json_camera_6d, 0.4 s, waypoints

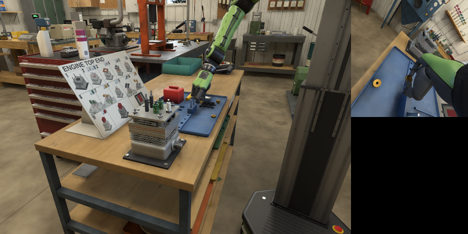R 104 -62 971, -19 88 44, -47 31 -83, 7, tips 18 31 107, 18 61 108, 6 45 64, -10 42 58. Base. Camera 1240, -1 -91 -42
{"arm": {"position": [0.104, -0.062, 0.971], "rotation": [0.863, 0.362, -0.352, -0.468, 0.312, -0.827], "gripper": 0.007, "thumb": [0.018, 0.031, 0.107], "index": [0.018, 0.061, 0.108], "middle": [0.006, 0.045, 0.064], "ring": [-0.010, 0.042, 0.058]}, "base": [0.000, 0.000, 0.000]}

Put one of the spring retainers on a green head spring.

{"arm": {"position": [0.104, -0.062, 0.972], "rotation": [0.863, 0.361, -0.353, -0.468, 0.313, -0.826], "gripper": 0.000, "thumb": [0.018, 0.033, 0.105], "index": [0.019, 0.056, 0.106], "middle": [0.006, 0.045, 0.064], "ring": [-0.010, 0.042, 0.058]}, "base": [0.000, 0.000, -0.071]}
